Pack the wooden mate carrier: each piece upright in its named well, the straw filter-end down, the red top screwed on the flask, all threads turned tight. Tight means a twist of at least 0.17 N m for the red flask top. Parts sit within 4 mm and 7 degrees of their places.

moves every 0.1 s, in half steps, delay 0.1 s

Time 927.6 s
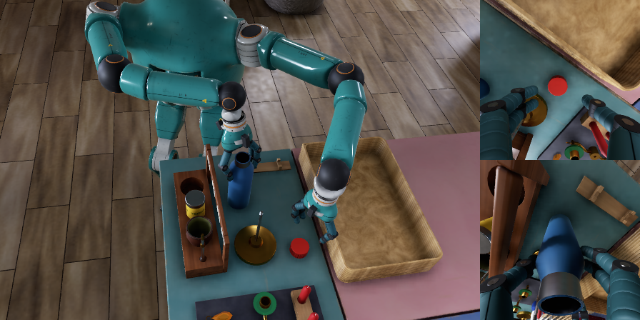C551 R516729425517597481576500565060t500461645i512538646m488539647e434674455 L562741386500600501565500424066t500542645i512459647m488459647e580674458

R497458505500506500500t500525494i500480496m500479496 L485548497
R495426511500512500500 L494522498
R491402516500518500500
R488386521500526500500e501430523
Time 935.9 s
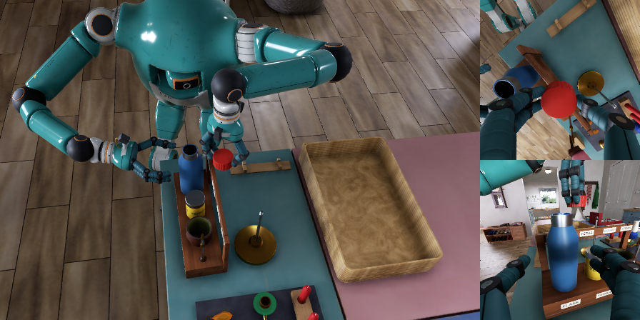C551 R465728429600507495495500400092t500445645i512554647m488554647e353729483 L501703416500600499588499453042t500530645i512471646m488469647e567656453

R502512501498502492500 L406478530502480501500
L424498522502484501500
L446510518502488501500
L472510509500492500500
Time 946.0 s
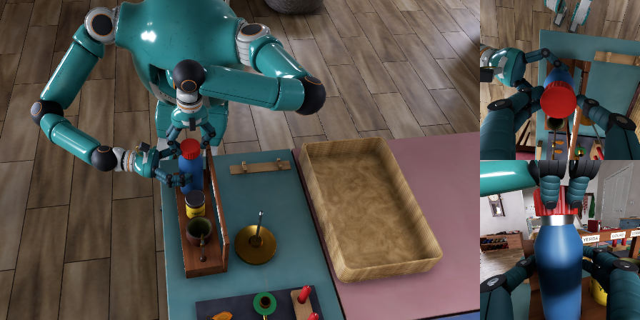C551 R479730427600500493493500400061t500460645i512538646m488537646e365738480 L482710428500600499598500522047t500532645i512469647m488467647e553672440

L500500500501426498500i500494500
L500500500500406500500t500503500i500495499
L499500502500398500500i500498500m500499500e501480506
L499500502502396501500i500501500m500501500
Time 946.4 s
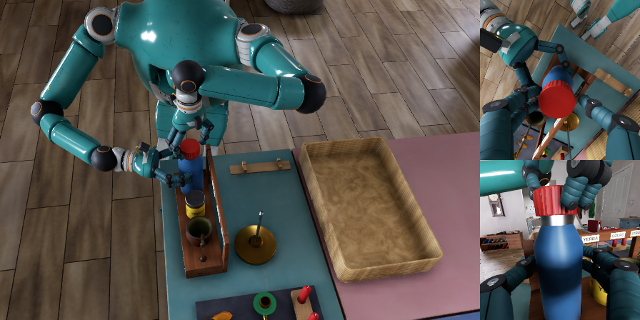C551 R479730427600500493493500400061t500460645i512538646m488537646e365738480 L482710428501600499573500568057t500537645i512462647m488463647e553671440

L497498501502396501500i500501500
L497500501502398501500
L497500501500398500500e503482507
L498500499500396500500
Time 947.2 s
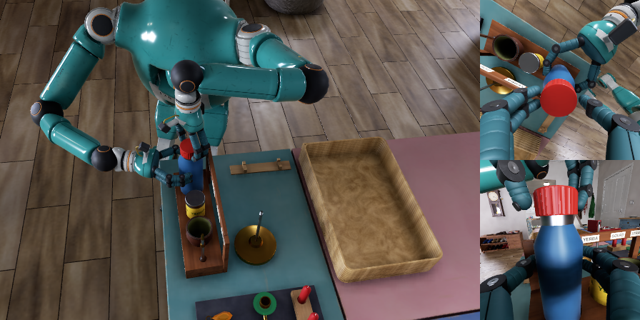C551 R479730427600500493493500400061t500460645i512538646m488537646e365738480 L481710428501600500439500580057t500538645i512463646m488463647e553664442

L498500499500396500500
L500500500501398498500e501484506
L500500500503398499500
L500500500502396501500
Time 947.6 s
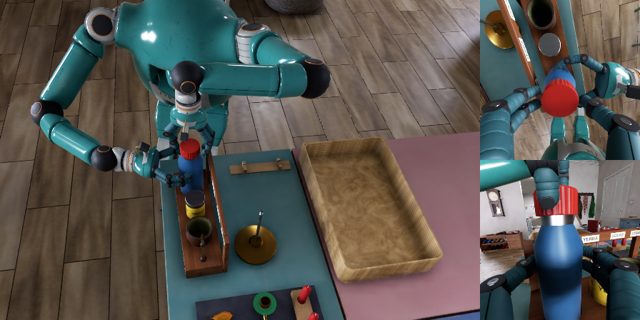C551 R479730427600500493493500400061t500460645i512537646m488537646e365738480 L481710428500600501400500504057t500538645i512463646m488463647e553661443

L501500498500396500500e502484508
L501500498500396500500
L500500500500396500500
L500500500502396501500e500484507
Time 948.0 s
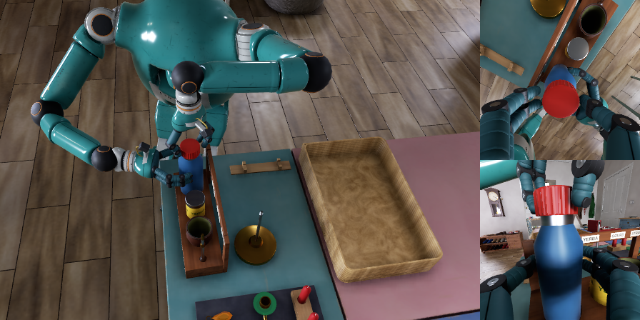C551 R479730427600500493493500400061t500460645i512538646m488537646e365738480 L481710427500600501421500439057t500538645i512463646m488463647e554657445

L501500498502398501500
L503500499500398500500
L502500501500396500500e500480510
L500500500502396501500
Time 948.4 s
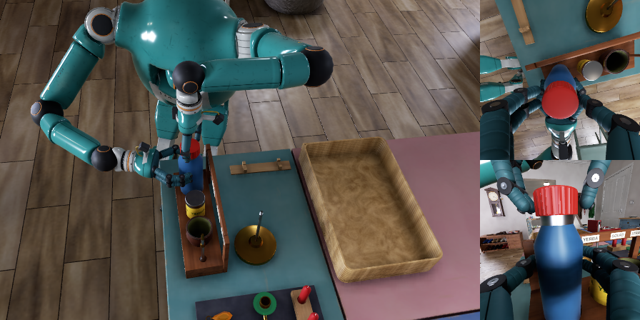C551 R479730427600500493493500400061t500460645i512538646m488537646e365738480 L481710427499600500486500401057t500538645i512463646m488463647e554654446

L500498500502396501500
L500500500502396501500
L502500501503396499500e496480509
L502500501501398498500
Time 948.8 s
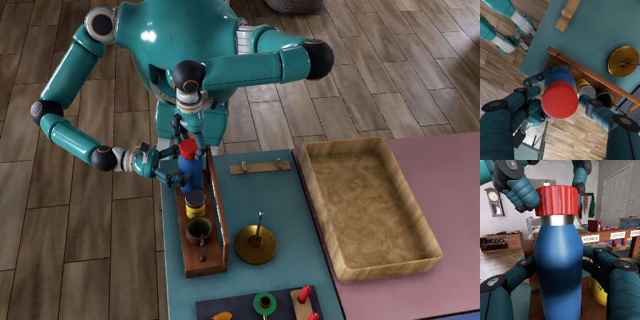C551 R479730427600500493493500400061t500460645i512538646m488537646e365738480 L482710427499600499568500427057t500538645i512463646m488463647e554651448

L499498502500398500500
L499500502500404500500
L500500500500440500500
L500500500500478500500
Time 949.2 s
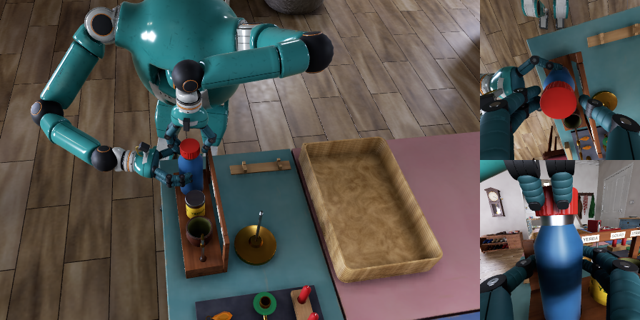C551 R479730427600500493493500400061t500460645i512538646m488537646e365738480 L482710428500600499600500494057t500538645i512463646m488463647e553647450

hold
hold
Lt500496500i500504500m500504500
L499500502t500488500i500512500m500512500
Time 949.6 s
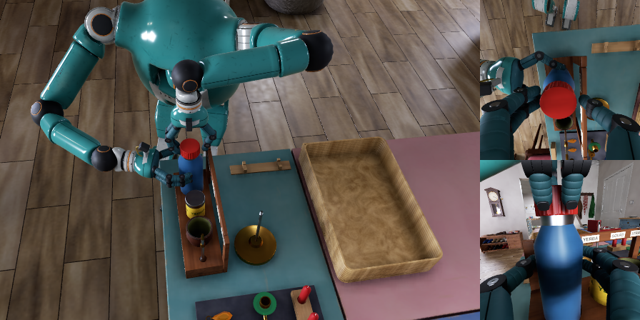C551 R479730427600500493493500400061t500460645i512538646m488537646e365738480 L482710428500600499600500504057t500537645i512463646m488463647e552646450

Li500512500m500512500
L500500500500506500500t500499500i500499500m500501500
L500500500501524498500t500493498i500504499m500506498
L500500500501546498500t500483495i500511497m500513496e501502498
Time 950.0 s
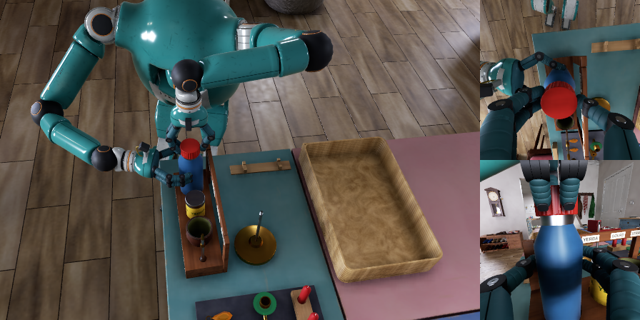C551 R479730427600500493493500400061t500460645i512538646m488537646e365738480 L482710428500600499600500500047t500532646i512468647m488468647e552646450

L500500500500572500500t500477492i500517495m500518495
L500500500497592501500
L501500498497602501500t500476492i500518495m500521494
L498500499500604500500e502514494
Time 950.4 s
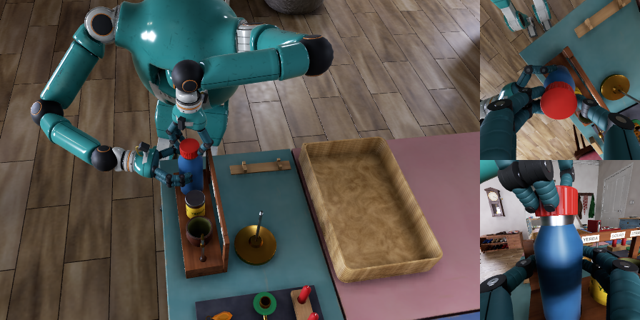C551 R479730427600500493493500400061t500460645i512537646m488537646e365738481 L482711428500600499588499453043t500530645i512470646m488469647e553649449

L498500499500604500500
L497500501498604499500
L500500500498604499500
L499500502500604500500
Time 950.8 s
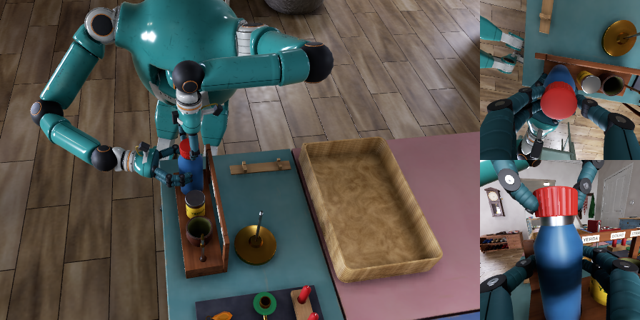C551 R479730427600500493493500400061t500460645i512537646m488537646e365738480 L482711427500600499529499404043t500530645i512470646m488469646e554652447

L499500502500602500500e502512494
L497500501498602499500
L499500502498604499500
L499500502500604500500
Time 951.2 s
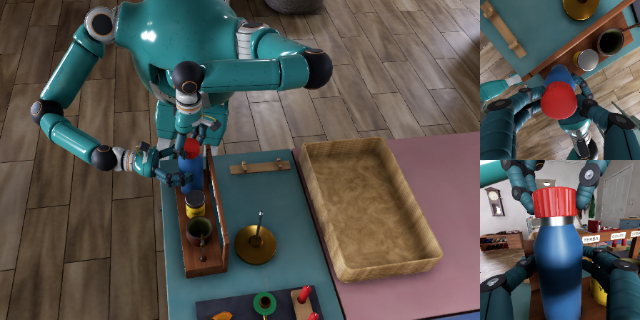C551 R479730427600500493493499400061t500460645i512537646m488537646e365738481 L481711427499600499454499411043t500530645i512470646m488469646e554656446

L499500502500604500500e501512496
L498500503499604502500
L499500504499604502500
L501500503500604500500e499512494
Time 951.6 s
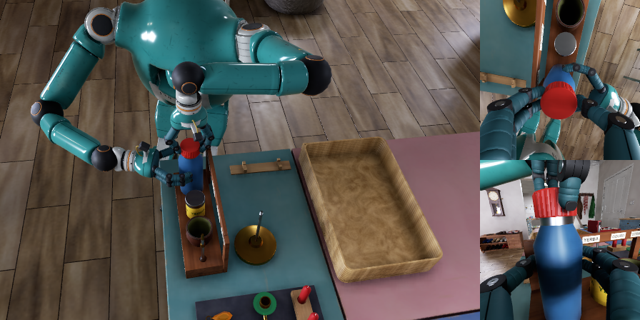C551 R479730427600500493493499400061t500460645i512537646m488537646e365738480 L481711427499600500402499479043t500530645i512470646m488469646e554659444

L501500503498602499500
L499500504500602500500
L499500504500604500500
L501500503500604500500e501512496
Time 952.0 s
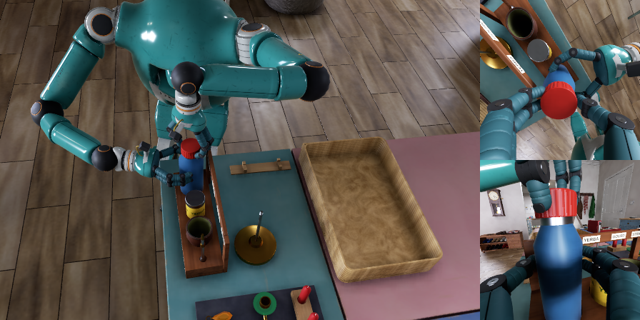C551 R479730427600500493493499400061t500460645i512537646m488537646e365738480 L481711428500600501416499554043t500530645i512470646m488469646e553663442

L502500504500604500500
L502500504500604500500
L503500502500604500500e502514497
L503500502500604500500
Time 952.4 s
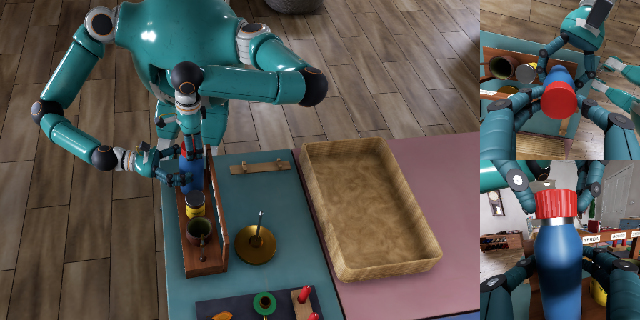C551 R479730427600500493493499400061t500460645i512537646m488537646e365738480 L481711428501600500479500598043t500530645i512470646m488469646e553666441

L503500502500604500500
L502500501500602500500e499510497
L503500499501602498500
L503500499500604500500
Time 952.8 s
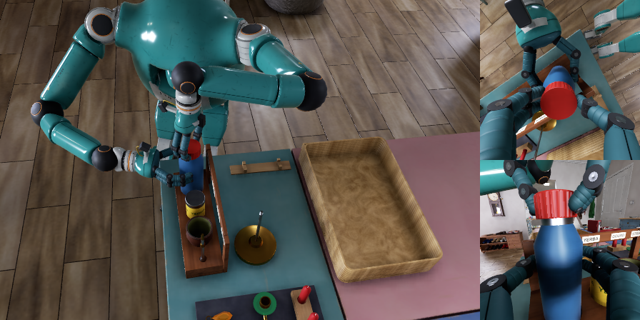C551 R479730427600500493493500400061t500460645i512537646m488537646e365738480 L481711428501600500553500585043t500530645i512470646m488469646e553669440

L503500499498604499500
L503500499498596499500e501508498
L502500501501560498500
hold
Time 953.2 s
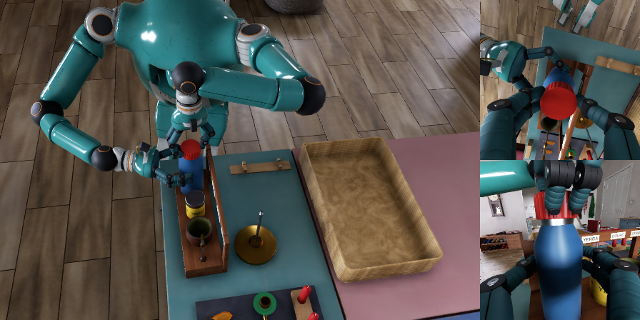C551 R479730427600500493493500400061t500460645i512537646m488537646e365738480 L482711428501600499594500533043t500530645i512470646m488469646e552672439

hold
L501500498500500500500
hold
hold
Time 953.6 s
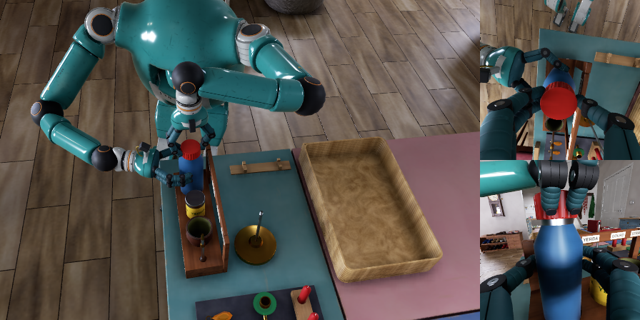C551 R479730427600500493493500400061t500460645i512537646m488537646e365738480 L482711428501600500597499524043t500530645i512470646m488469646e552672439

Lt500482495i500513497m500516497
Lt500494498i500505499m500505499
Lt500501500i500499500m500499500
L502500501500494500500t500502500i500498500m500498500
L502500501500474500500t500503500i500498500m500498500
L500500500501452498500t500504500i500497500m500497500
L500500500501428498500t500505500i500496500m500497500
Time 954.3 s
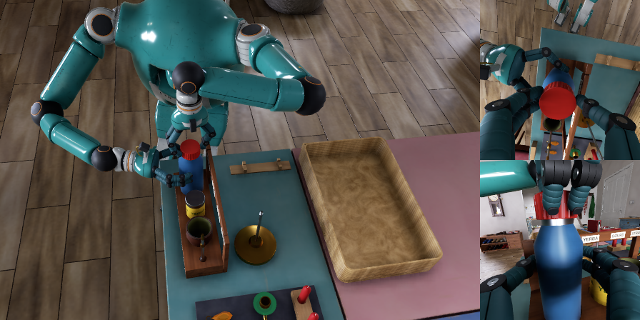C551 R479730427600500493493500400061t500460645i512538646m488537646e365738480 L482711428501600499595500532048t500532645i512467646m488465647e553672440

L499500502502408501500t500504501i500495501m500497500
L499500502502398501500m500499500e504486505
L498500499500396500500t500502500i500499500
L498500499500398500500t500501500
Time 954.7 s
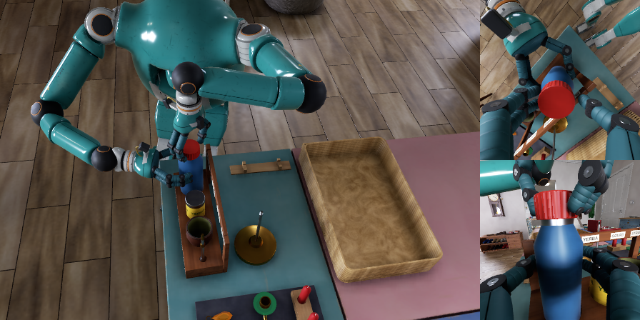C551 R479730427600500493493500400061t500460645i512537646m488537646e365738480 L482711428501600501556499583057t500537646i512462647m488463647e553670440

L499500502502398501500e501484506
L499498502502396501500
L497498501500396500500
L498500499500398500500e501484506
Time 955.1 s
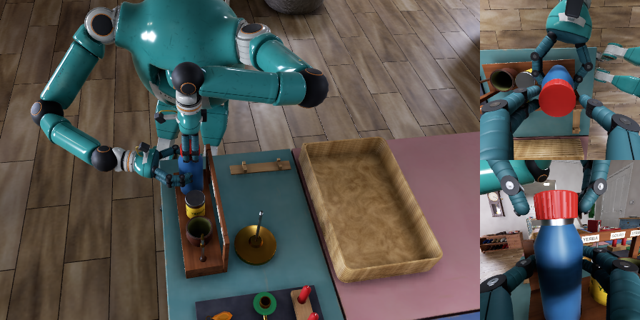C551 R479730427600500493493500400061t500460645i512537646m488537646e365738480 L481711428500600501482499598058t500538645i512463647m488463647e553667441

L498500499502398501500
L500500500502396501500
L500500500501396498500e500480507
L498500499501398498500
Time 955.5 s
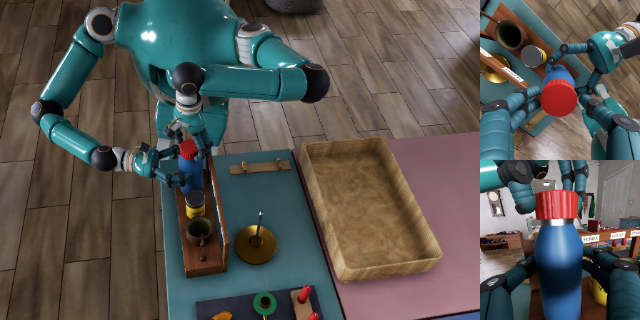C551 R479730427600500493493500400061t500460645i512537646m488537646e365738480 L481711428499600501424499565058t500538646i512463647m488463647e554664442

L498498499500398500500
L500500500502398501500
L501500498502398501500
L501500498500396500500e502482508
